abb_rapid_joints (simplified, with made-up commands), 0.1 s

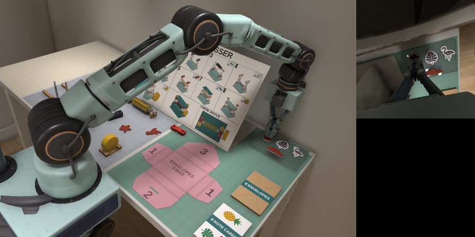R joints 18 55 -7 57 6 68 -24, 636 -234 41, 0 0 -100, 0 -100 0, 0. Torso joints 267. Base. Camera -168 -470 641, 62 50 -60, 67 -74 8
MoveAbsJ [17.5,55.0,-7.4,57.4,6.3,68.1,-24.1], v10, fine, tool0;
g_MoveTo 0.0;
Set_torso [266.7];
Set_base [0.0,0.0,0.0];

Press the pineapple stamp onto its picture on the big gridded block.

MoveAbsJ [17.5,54.6,-7.4,57.2,6.3,68.8,-24.1], v20, fine, tool0;
Set_base [-0.1,0.1,0.0];
